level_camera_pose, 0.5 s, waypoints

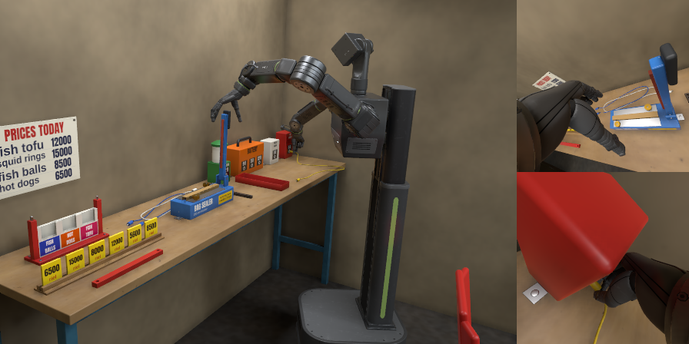R 229 585 2667, -10 99 -9, 34 12 93, 5, tips 11 28 104, 20 49 105, 5 43 104, -8 34 52, -18 33 47. L -108 273 1768, 0 100 0, 100 0 0, 81, tips 13 10 103, 18 -89 104, 3 -90 105, -11 -90 102, -24 -88 86. Base. Camera 627, 1 26 97, 100 -4 0
R557646917490599491534512593005t500500500i500500500m500500500r500500500l500500500 L473568692500600500600500500081t500500500i500500500m500500500r500500500l500500500 B500500500

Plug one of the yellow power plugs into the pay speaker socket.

R555646918490599491534512593000t504520492i498490496m500492497r500500497l500501497
